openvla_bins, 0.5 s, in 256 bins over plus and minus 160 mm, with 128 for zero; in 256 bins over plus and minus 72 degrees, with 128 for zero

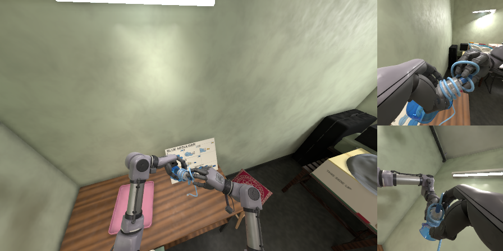R 20 249 582, -88 13 46, -37 -80 -48, 58, tips 15 12 124, 24 86 126, 5 84 125, -11 40 65, -27 38 59. L -38 230 618, 55 77 32, -58 63 -51, 36, tips 14 -19 124, 23 -75 125, 5 -64 125, -12 -43 55, -28 -40 50. Base. Head 6 40. Camera 1028, 0 -77 -64

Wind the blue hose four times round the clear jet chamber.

127 124 124 127 130 127 144 128 136 128 128 123 128 128 125 129 128 129 126 128 128 126 128 128 128 128 128 128 55 128 128 128 128 128 128 128 128 128 128 128 128 128 128 128 128 128 128 128 128
